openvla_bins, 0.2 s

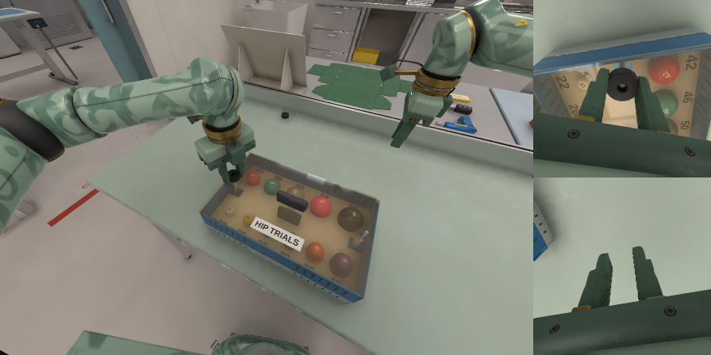R 322 -96 468, 1 65 76, 46 -68 57, 24. L -80 -5 460, 1 65 76, 77 -49 41, 29. Base. Camera 456, 0 -65 -76

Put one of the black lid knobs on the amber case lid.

128 128 128 128 128 128 55 128 129 127 128 182 193 0 128 128 128
